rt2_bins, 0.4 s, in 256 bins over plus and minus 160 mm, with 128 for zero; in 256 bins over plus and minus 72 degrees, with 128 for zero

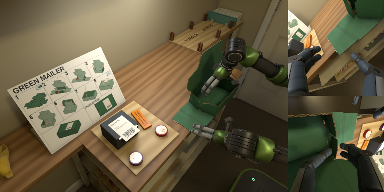R 561 95 110, 22 43 -88, -3 90 44, 20, tips 0 -19 146, 12 18 146, -12 18 146. L 473 264 41, 84 -15 -53, -49 -64 -60, 76, tips 0 47 146, 12 -46 146, -12 -46 146. Base. Camera 317 808 720, 49 -54 -68, -74 -68 1

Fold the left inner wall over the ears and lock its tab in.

0 128 128 129 128 128 128 216 128 128 128 128 128 128 128 128 128 128 128 128 128 128 128 101 128 128 128 128 128 128 128 128 128 128 128 128
